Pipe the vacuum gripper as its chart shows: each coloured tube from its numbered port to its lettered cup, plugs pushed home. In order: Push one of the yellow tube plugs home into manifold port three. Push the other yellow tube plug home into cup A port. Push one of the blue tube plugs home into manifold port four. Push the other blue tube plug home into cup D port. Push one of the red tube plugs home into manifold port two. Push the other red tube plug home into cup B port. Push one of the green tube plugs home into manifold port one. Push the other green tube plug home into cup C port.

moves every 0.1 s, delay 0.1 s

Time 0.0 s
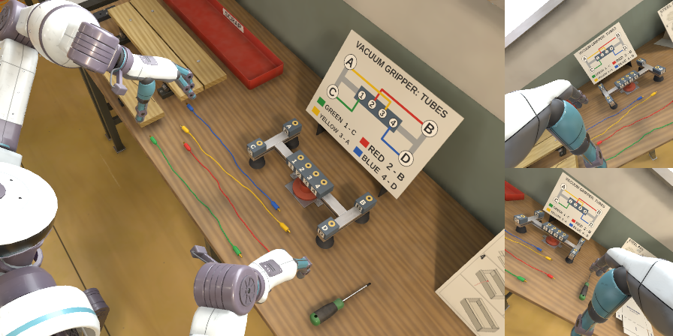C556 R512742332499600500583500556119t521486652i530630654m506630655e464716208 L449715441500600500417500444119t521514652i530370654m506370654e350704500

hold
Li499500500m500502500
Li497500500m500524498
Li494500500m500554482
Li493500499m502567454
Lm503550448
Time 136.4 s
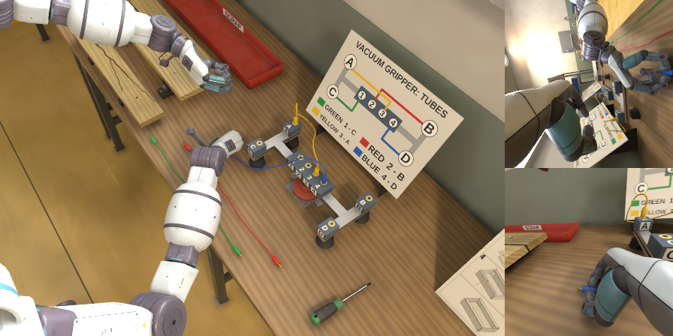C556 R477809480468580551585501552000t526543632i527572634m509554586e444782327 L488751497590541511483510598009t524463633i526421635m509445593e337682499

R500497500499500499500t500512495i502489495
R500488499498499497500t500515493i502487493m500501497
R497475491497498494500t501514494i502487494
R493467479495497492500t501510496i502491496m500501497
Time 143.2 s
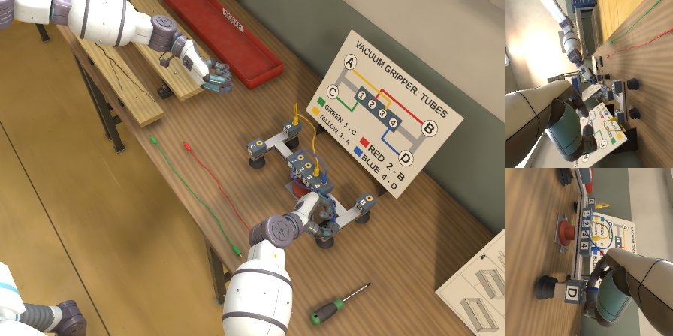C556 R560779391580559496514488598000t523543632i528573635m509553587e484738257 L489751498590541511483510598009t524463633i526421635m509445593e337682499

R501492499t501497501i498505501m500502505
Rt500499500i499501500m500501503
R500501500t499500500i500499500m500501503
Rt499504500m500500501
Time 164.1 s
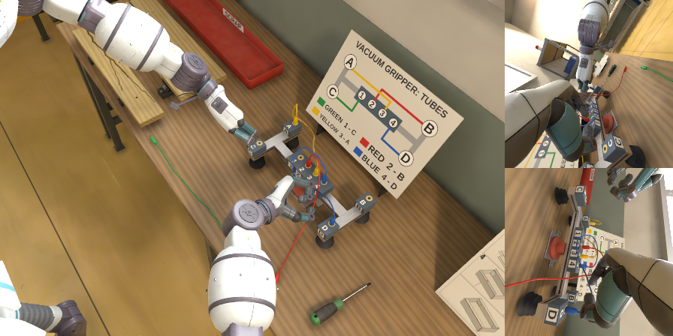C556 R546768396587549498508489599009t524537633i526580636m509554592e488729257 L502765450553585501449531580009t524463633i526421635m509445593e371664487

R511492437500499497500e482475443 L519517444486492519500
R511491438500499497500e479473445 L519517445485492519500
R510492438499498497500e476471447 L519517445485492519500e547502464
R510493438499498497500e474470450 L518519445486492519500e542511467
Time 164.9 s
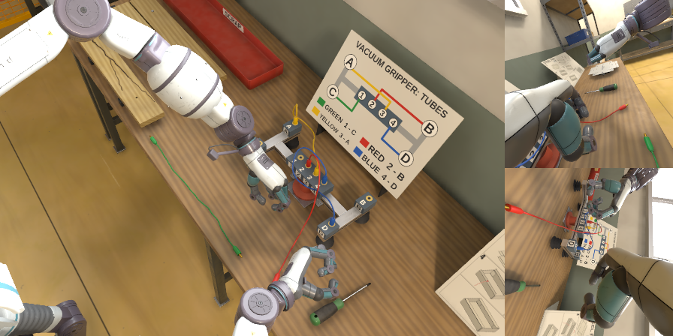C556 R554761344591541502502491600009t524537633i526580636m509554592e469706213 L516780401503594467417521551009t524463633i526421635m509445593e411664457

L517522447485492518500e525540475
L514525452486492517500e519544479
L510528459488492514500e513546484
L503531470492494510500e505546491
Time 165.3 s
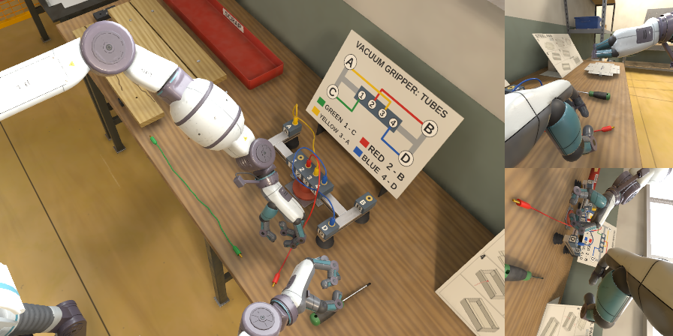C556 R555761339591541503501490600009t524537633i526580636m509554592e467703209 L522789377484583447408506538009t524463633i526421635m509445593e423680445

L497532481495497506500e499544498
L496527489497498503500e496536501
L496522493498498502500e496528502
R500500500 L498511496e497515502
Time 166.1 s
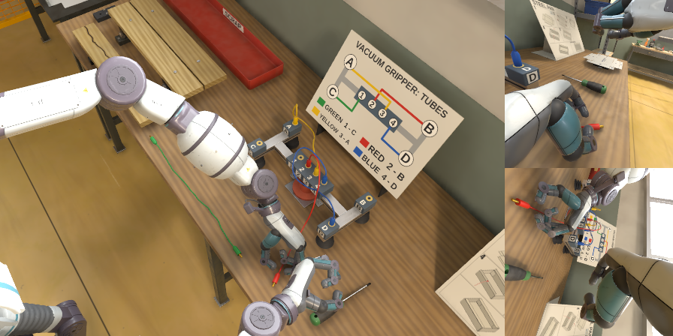C556 R555760339591541503501490600009t524537633i526580636m509554592e467703209 L521804366477575438405498532009t524463633i526421635m509445593e423701443

hold
L500500501
L500501501
hold
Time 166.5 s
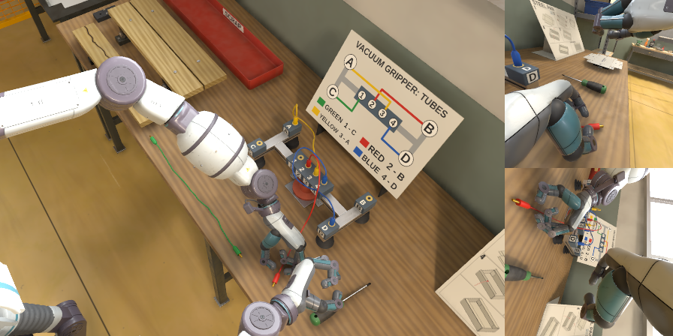C556 R555760339591541503501490600009t524537633i526580636m509554592e467703209 L521804366477575438405498532009t524463633i526421635m509445593e423701443

hold
hold
L498501496499501500500
L497503492499502500500
L497506492500502500500
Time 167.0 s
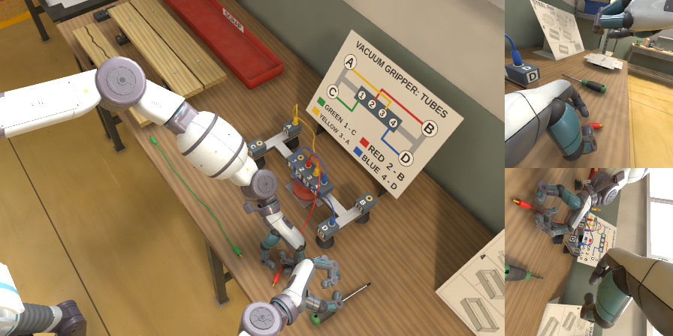C556 R555760339591541503501490600009t524537633i526580636m509554592e467703209 L521805366477575438405498532009t524463633i526421635m509445593e423702443

L498507494
L498509496
L499509497
L499509499
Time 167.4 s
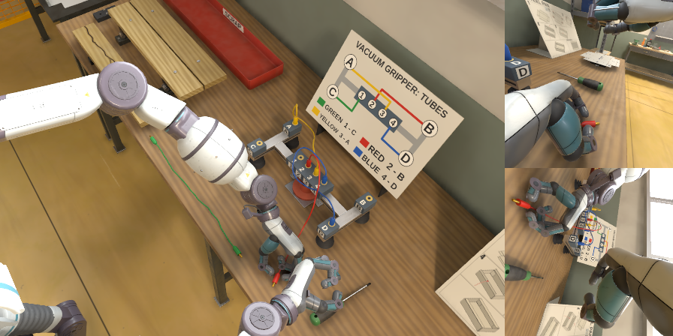C556 R555760339591541503501490600009t524537633i526580636m509554592e467703209 L520808363476575438406498534009t524463633i526421635m509445593e424705441

L500508500
L500506500t500500501
Lt500499501i500501501
Lt500496501i500504501
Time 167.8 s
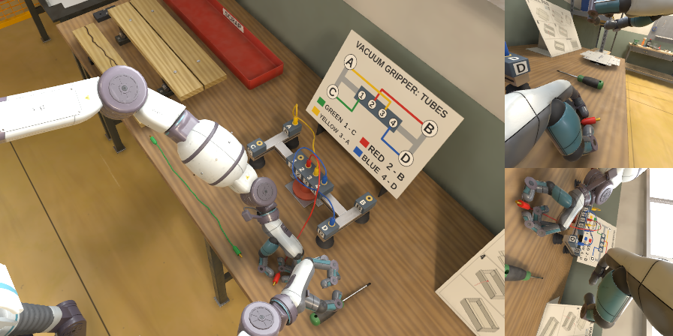C556 R554760339591541503501490600009t524537633i526580636m509554592e467703209 L520809363476575438406498534009t524463632i526421635m509445593e424706440

hold
Lt499496500i500504500
Lt499497500i500504500
Li500504500
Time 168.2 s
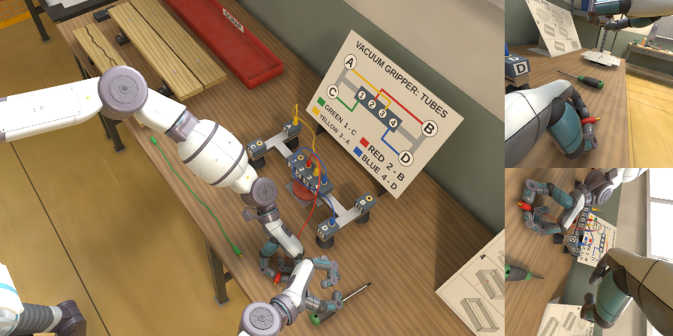C556 R554761339591541503501490600009t524537633i526580636m509554592e467703209 L520809363477575438406498534005t526460633i527424635m509445593e424706440

Lt498497500i500504501
Lt498497500i499499501
Lt498500500i500501500
Lt499497499i501503499m500500498
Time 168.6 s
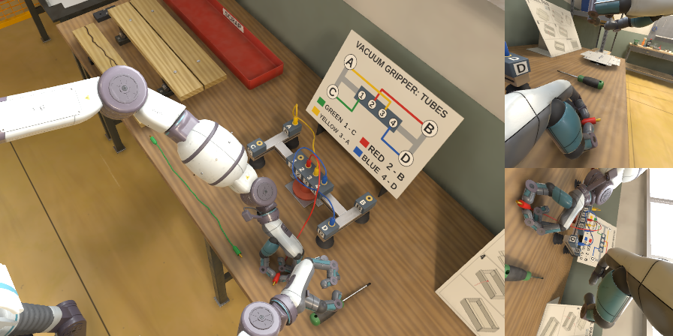C556 R554760339591541503501490600009t524537633i526580636m509554592e467703209 L520809363476575439406498534002t526458633i527427635m509445593e424706440

Lt499495498i501506498m500501496
hold
Lt499494498m500500496
R501500500 Lm500500496
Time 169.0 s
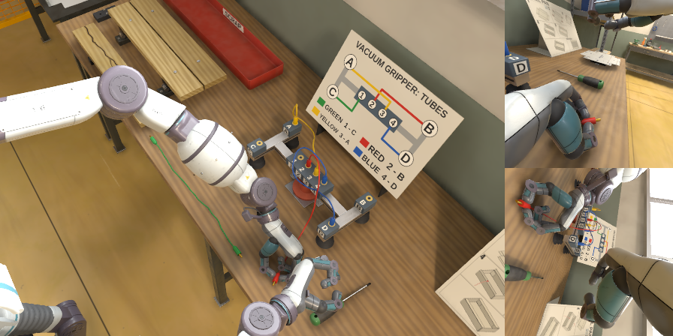C556 R554760339591541503501490600009t524537633i526580636m509554592e467703209 L520810363476575439406498534000t526458633i527429634m509446590e424706440

Lm500500496
hold
Lm500500496
L499503500t499493497i501506497m500500496
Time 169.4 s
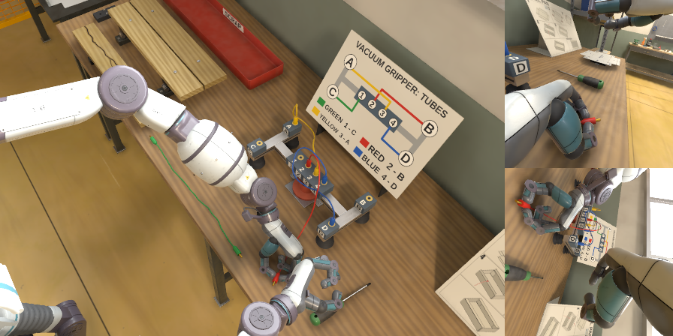C556 R554760339591541503501490600009t524537633i526580636m509554592e467703209 L520810363476575439406498534000t526458633i527429634m509446585e424706440

L499496499502501499500t500488495i502511495
L500485500504501497500t500485493i502513493m500499497
L502468502506502494500t501487494i502512494
L504456505510504491500t501489495i502510495m500499498
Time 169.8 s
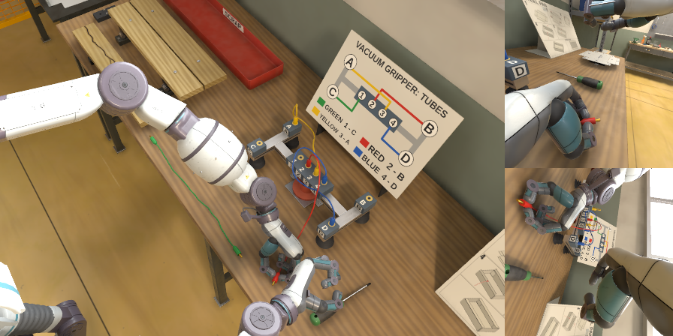C556 R555760339591541503501490600009t524537633i526580636m509554592e467703209 L520807363477577441406499535000t525457632i527429634m509446581e424703442

L507448508514505487500t501488495i502512495
L511443512517506485500t502486494i503513494
L514442515519507484500t502485493i503514493
L515442515519507484500t502484492i503514492
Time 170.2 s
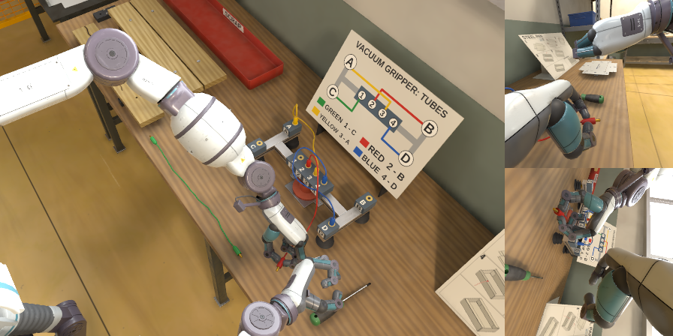C556 R555760339591541503501490600009t524537633i526580636m509554592e467703209 L524786367490590458409509541000t525457633i527429635m509445579e424678444

L518446519519507484500
L523450522520507483500i500514492
L528458527520507482500t502485493i498513494m500499499
L533465531519507482500t503488494i498510495
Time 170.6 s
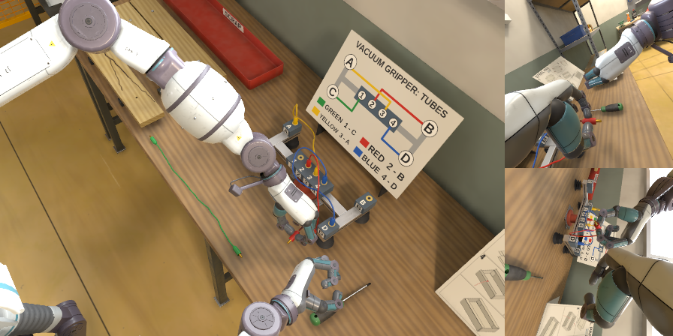C556 R555760339591541503501490600009t524537633i526580636m509554592e467703209 L533763376511598486418517554000t524456633i532430634m509445579e421652438

L538472535519507483500t503489495i500509496
L540478536519506483500t502491495i500507496e502499496
L542485536519506483500t502489495i500509496e504512501
L543492536519507483500t502487494i501511495e507522502
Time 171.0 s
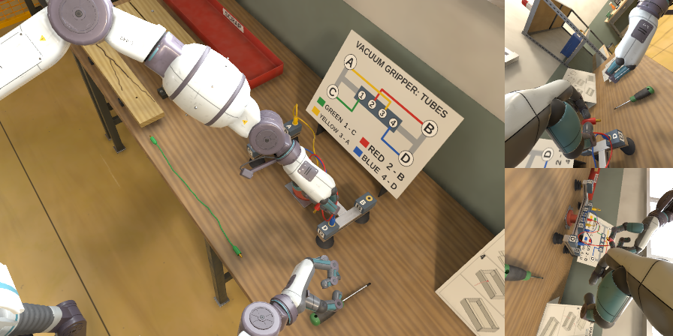C556 R555760339591541503501490600009t524537633i526580636m509554592e467703209 L549749392536593511429520567000t525457634i528430635m509444578e421646435

L545503537519507482500t503486493i503512494e510532500
L545514535519506482500t503484492i503514492
L545525527518505483500
L543530518516505484500
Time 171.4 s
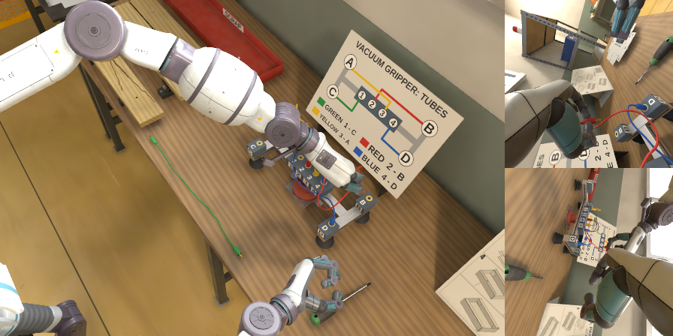C556 R554760339591541503501490600009t524537633i526580636m509554592e467703209 L569748408559575530441515579000t525456633i529429635m509444578e425660436

L536533507513504487500
L528533499510503490500
L519531495506502493500e503565488
L509531497e498558493
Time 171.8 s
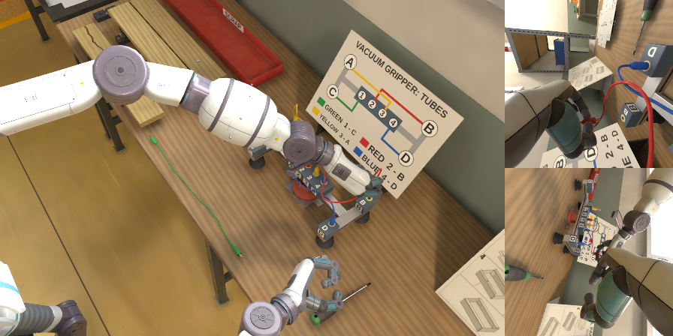C556 R555760339591541503501491600009t524537633i526580636m509554592e467703209 L586760413573557538448509585000t525456633i528430635m509444578e430688432

L504529500
L500529502
L501514502
L500506500500500499500t502488494i501511495
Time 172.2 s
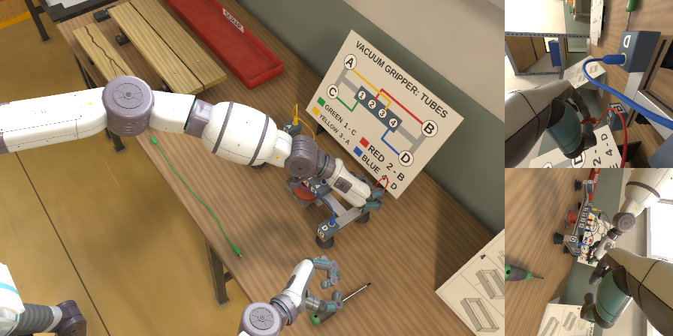C556 R555760339591541503501490600009t524537633i526580636m509554592e467703209 L588771412575554539449508586000t525456633i528430635m509444578e430707429

Lt502492496i500507497m500500499
Li500506497
hold
Lt501492497m500500501
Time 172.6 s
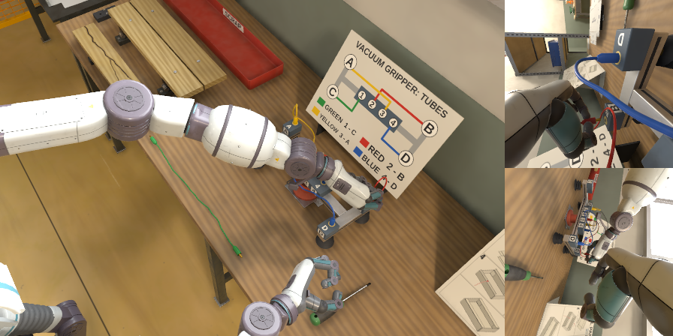C556 R555760339591541503501490600009t524537633i526580636m509554592e467703209 L588772412575553539449508586000t526456633i527429636m509444578e429709429

hold
L500501500501500499500
L500503500504500497500
L499506500506500495500
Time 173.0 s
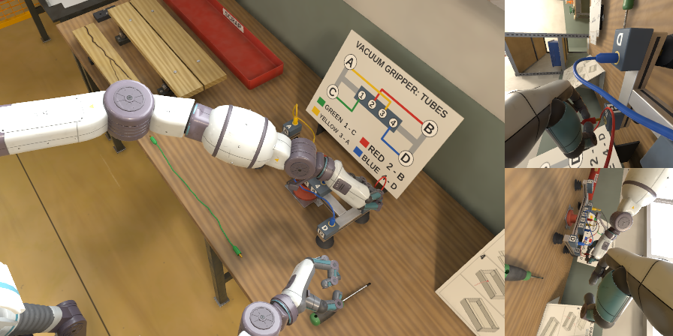C556 R555760339591541503501490600009t524537633i526580636m509554592e467703209 L588773413575553539449508586000t526456633i527429636m509444578e429709429

L499506501504500496500t501492496i501508496
L500506503t502490495i502509495
L500507501t501491496e498511499
L500505501t501493497i501507497e499509499
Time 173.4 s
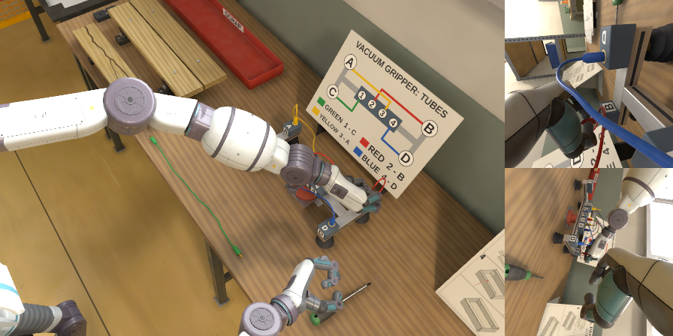C556 R555760338591541503501490600009t524537633i526580636m509554592e467703209 L588775413578547542450506586000t526456633i527429635m509444578e431705427

Lt501491496i501509496e499506500
L500503500t501493497i501507497
Lt502491496i502509495
Lt502490496i502510495
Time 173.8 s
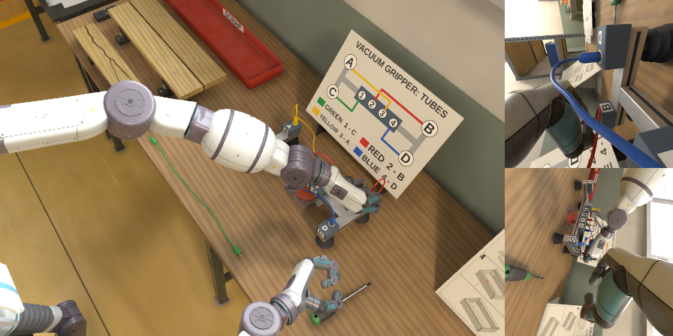C556 R555760339591541503501490600009t524537633i526580636m509554592e467703209 L588776413578547542450506586000t526456633i527429636m509444578e430708427

Lt502487494i502512493
L500505500t502486493i502514492
L500508500t503484492i503515491
L500510501i503515492
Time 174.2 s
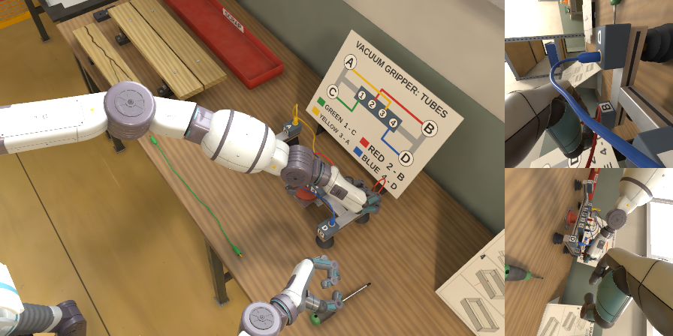C556 R555760339591541503501490600009t524537633i526580636m509554592e467703209 L588776413578547542450506586000t525456633i527429635m509444578e430709427

L501511502
L500513502
L500513502
Lt502485492e500505499
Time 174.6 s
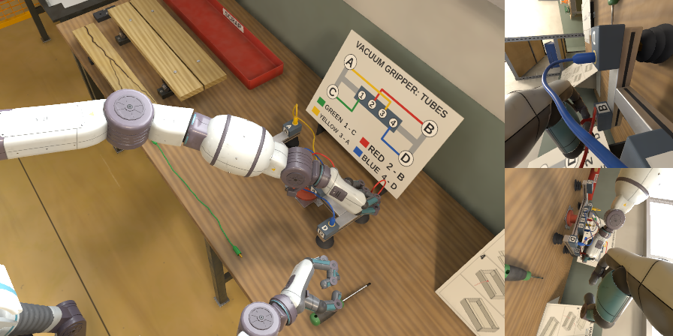C556 R554760339591541503501490600009t524537633i526580636m509554592e467703209 L588779413578547542450506586000t524456633i527429635m509444578e428716427

L500509501501500500500
hold
hold
L500505501t503489495i502512494
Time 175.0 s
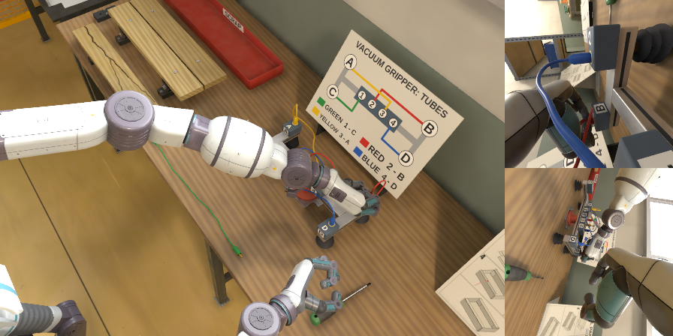C556 R554760339591541503501490600009t524537633i526580636m509554592e467703209 L588779413578547542450506586000t522455632i527429635m509444578e429716426

L500503501t501496498i501504498
L501500501t500501500i500500499
L500497501i500499500
L499492499t501501500
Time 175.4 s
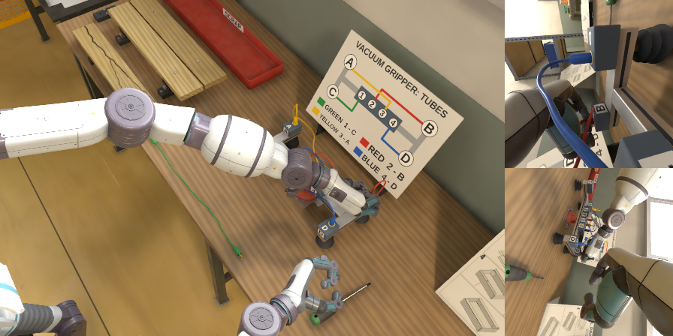C556 R554760339591541503501490600009t524537633i526580636m509554592e467703209 L588779413578547542450506586000t522456633i527428635m509444578e429714427

L498487499i500499500
L496481498t500503500i500497500
L494480498t500506500i499493500m500501504
L495478499t501505500i499494500m500502509
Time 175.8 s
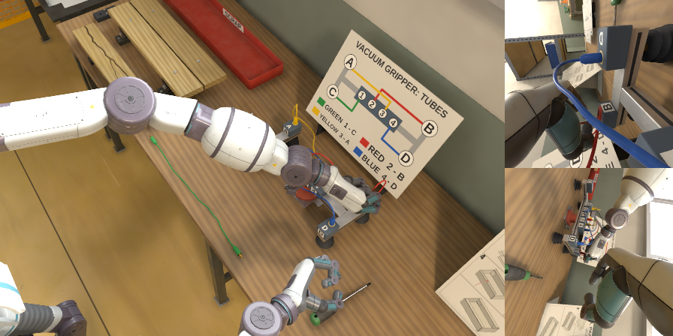C556 R555760339591541503501490600009t524537633i526580636m509554592e467703209 L587774413578546542450506586002t523458633i527426635m509444578e431703429

L495478498m500502509
L493478497499500501500m500501509e498469507
L489477496497498501500m500500506e496467509
L477480494490494502500e492459513
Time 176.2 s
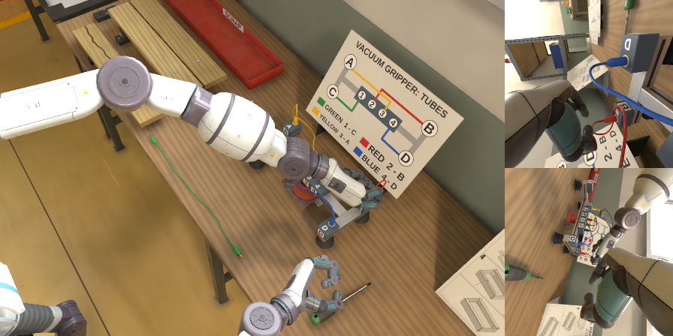C556 R555760339591541503501490600009t524537633i526580636m509554592e467703209 L585764412578546542450506586009t524463633i526421635m509446588e431688431

L466480493484490504500m500500502e487454518
L457484493480488505500e481461527
L452488492477487505500e476475535
L449494491476486505500e472491541
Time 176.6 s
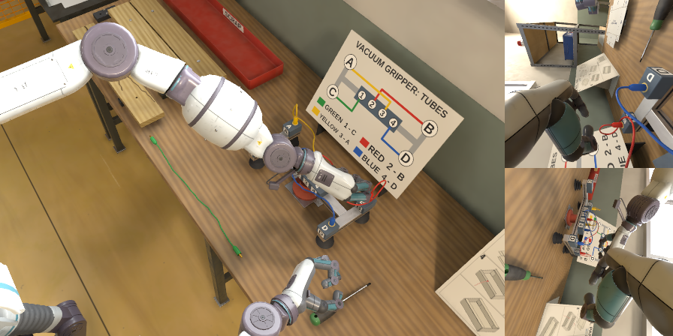C556 R555760339591541503501490600009t524537633i526580636m509554592e467703209 L571755409570558541438521576009t524463633i526420635m509446592e425670439

L450494491477486505500e468507545
L449498491477486506500e467519546
L449499491476486505500e468519541
L449499491476486505500e469514534
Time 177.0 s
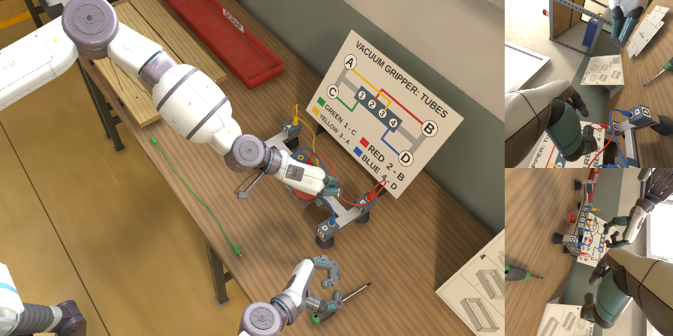C556 R555760339591541503501490600009t524537633i526580636m509554592e467703209 L548754404558575531423538551009t524463633i526420635m509446592e412671458

L449497491477486505500e470512530
L449499491477486505500e470515528
L449502492476486505500e470520527
L452503493477486504500e470522524
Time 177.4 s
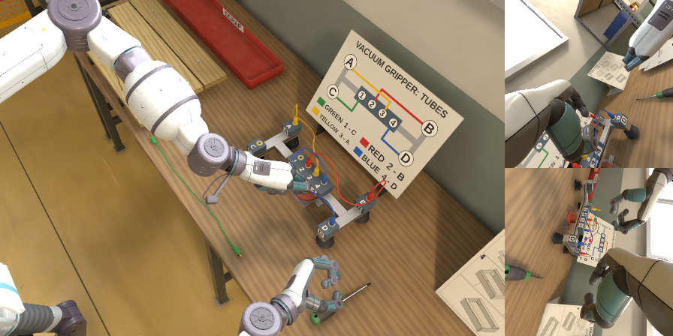C556 R554761339591541503501490600009t524537633i526580636m509554592e467703209 L525754399547587514412544519009t524463633i526420635m509446592e399677471

L454510494477486505500e472528521
L459517494476486505500e473536518
L464525495476486505500e474542514
L469534496477485504500e476547510
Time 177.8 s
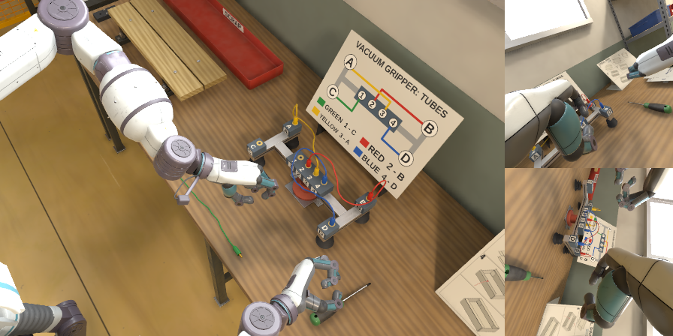C556 R555760339591541503501490600009t524537633i526580636m509554592e467703209 L505758396540591491409539485009t524463633i526420635m509446592e387689481

L473542498477485505500e476551507
L475548498476486505500e474555504
L477549498477486504500e472554501
L481548496479487504500e476551497
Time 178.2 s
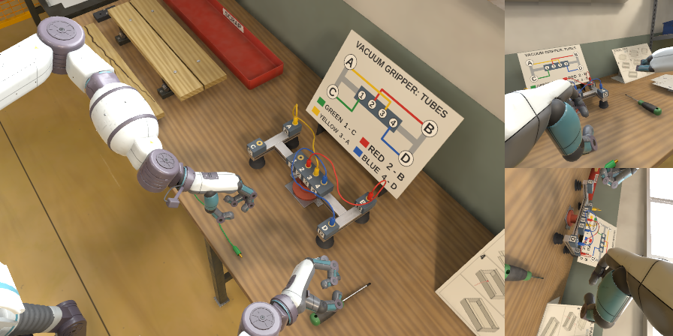C556 R555760339591541503501490600009t524537633i526580636m509554592e467703209 L493775393538587468413522455009t524463633i526420635m509446592e376710484

L487546494482489503500e481547493
L495543492487492502500e489540489
L503538490491494501500e497533486
L506531490494496501500e502526487
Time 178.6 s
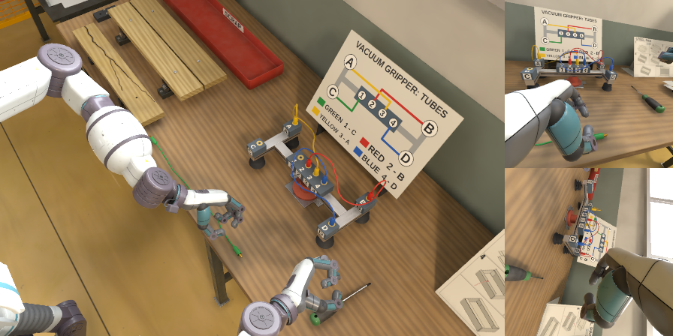C556 R554760339591541503501490600009t524537633i526580636m509554592e467703209 L487794390540578453421503438009t524463633i526420635m509446592e368729482

L505525492496497501500e503520489
L503515495
hold
L499501500500500500500
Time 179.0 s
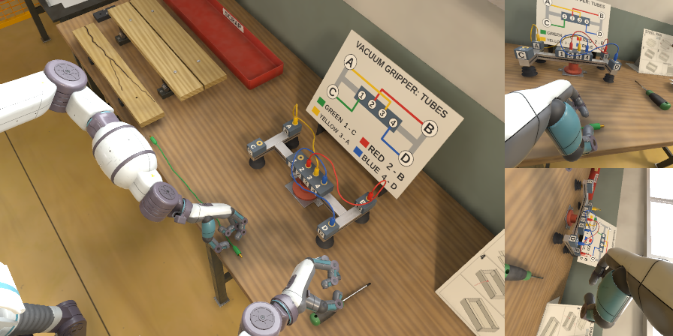C556 R555760339591541503501490600009t524537633i526580636m509554592e467703209 L489804387542576449424498435009t524463633i526420635m509446592e369738477

hold
hold
L502502498
L505504495
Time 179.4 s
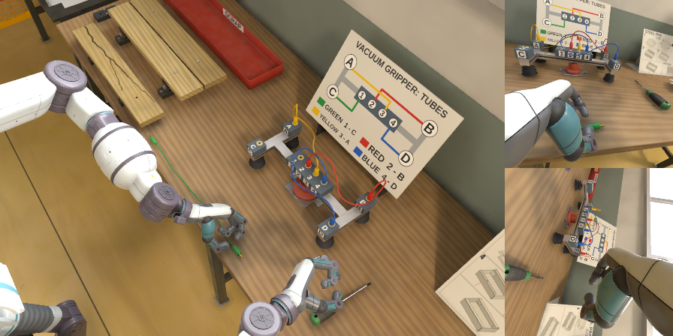C556 R555760339591541503501490600009t524537633i526580636m509554592e467703209 L489804387542575449424498435009t524463633i526420635m509446592e369738477

L506506493500501500500
L505507493
L504508495
L502508498
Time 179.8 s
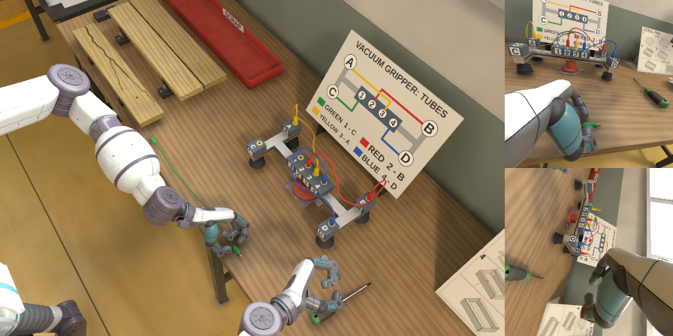C556 R555760339591541503501490600009t524537633i526580636m509554592e467703209 L491807384541576449424498436009t524463633i526420635m509446592e371740475

L501508499e501503498
L500509499e501503498
L500507499
Lt500500501
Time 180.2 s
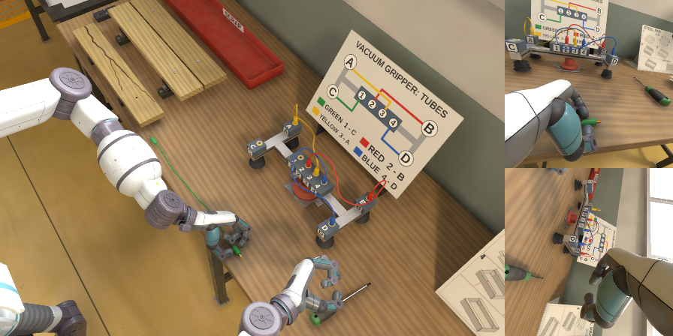C556 R555760339591541503501490600009t524537633i526580636m509554592e467703209 L492810384541575449424498436009t524463632i526421635m509446592e372742474

Lt500497501i500503501
Lt500496501i500504501
hold
Li500504501
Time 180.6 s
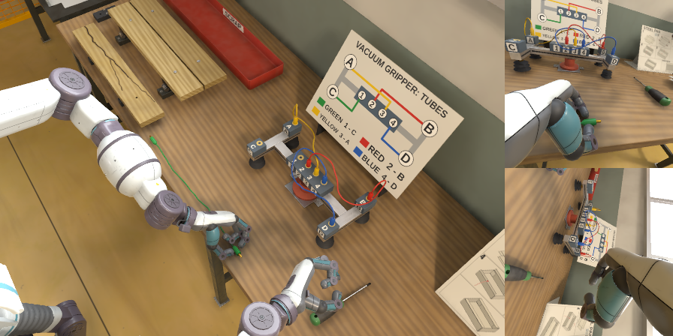C556 R554760339591541503501490600009t524537633i526580636m509554592e467703209 L492810384541575449424499436006t525461633i527422635m509446592e372742474

Lt498498500i500504501
Lt498498500i500504501
L499506499499500501500t498497500i500504500
Lt499496500i500500501
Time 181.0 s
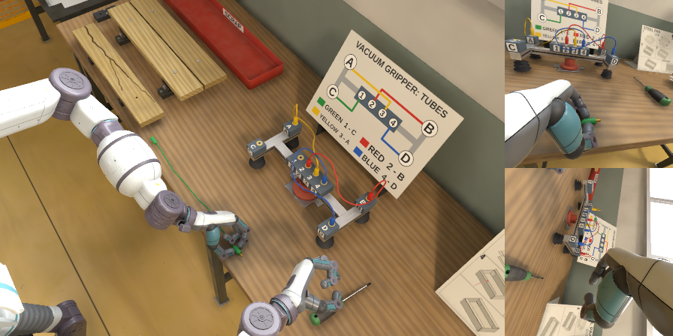C556 R554760339591541503501490600009t524537633i526580636m509554592e467703209 L492810384542575449424499436002t525459633i527426635m509446592e372742474

Lt499499500i500501500
Lt499497499i500504499m500500498
Lt499495497i501506497m500501496
hold
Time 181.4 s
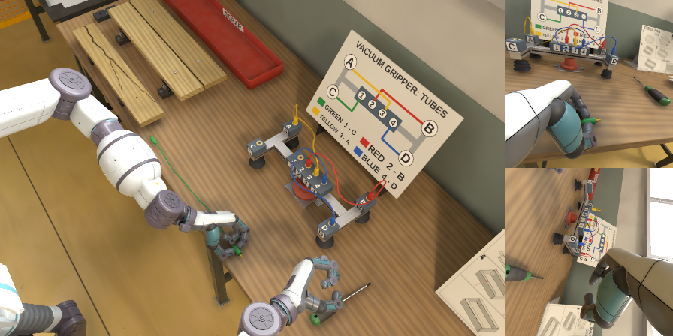C556 R554760339591541503501490600009t524537633i526580636m509554592e467703209 L492810384541575449423498436001t526458633i527427635m509446592e372742474

Li501505498m500500496
Lm500500496
L500505500m500500496
hold
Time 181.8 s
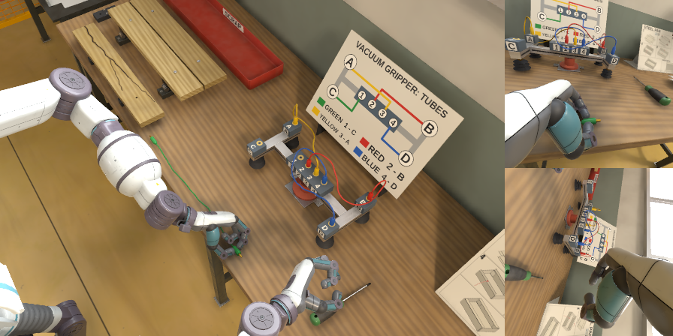C556 R554760339591541503501490600009t524537633i526580636m509554592e467703209 L491810384541575449423498436000t526457632i527429634m509446587e372742474

Lt499494498m500500496
L500499500502502499500t500490496i502509496
L500490500506505497500t500485494i502513494m500500497
L502478502510508495500m500499497e505480508
